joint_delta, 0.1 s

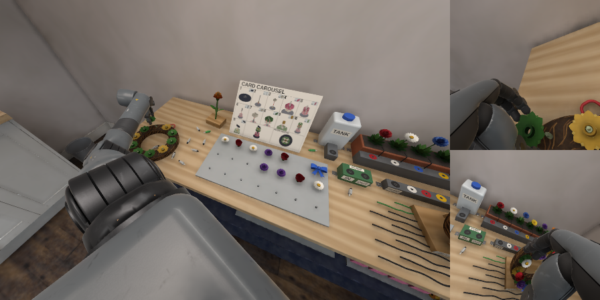R joints 30 79 2 126 74 -93 43, 520 -312 419, 0 0 -100, 100 0 0, 96, tips 17 -13 122, 29 106 123, 6 107 125, -18 107 121. L joints -11 58 33 60 43 -54 17, 295 860 96, 0 0 -100, -51 -86 0, 51, tips 17 -13 124, 27 -80 125, 6 -80 124, -13 -41 62. Torso joints 717. Base. Head 45 50. Camera 105 55 648, 46 46 -77, 71 -71 0

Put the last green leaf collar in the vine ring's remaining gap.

R501500499499500500500500t500500500 L513493486488491512504485t500496500i500502500m500501501r500500500 B500500500 E500500
